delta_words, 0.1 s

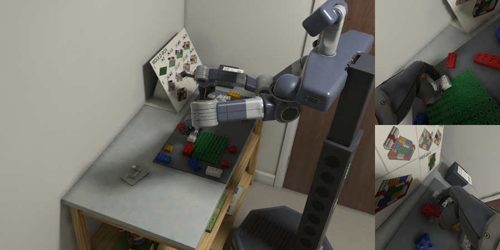R 118 1220 1793, 0 100 0, 31 0 95, 39, tips 15 19 125, 24 74 126, 7 74 125, -10 40 66, -21 39 60. L 62 1206 1472, 0 100 0, 92 0 -38, 26, tips 15 -27 124, 24 -68 125, 7 -68 125, -11 -43 56, -22 -41 51. Base. Camera 1269, 2 62 79, 100 -3 0

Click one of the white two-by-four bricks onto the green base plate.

R right 0 open 1t500500500i500500500m500500500r500499500l501500500 L right 4 down 2 away 2 tipnear 1 ccw 2 close 15t503472490i498515495m498515494r500500500l501500500 B500500500
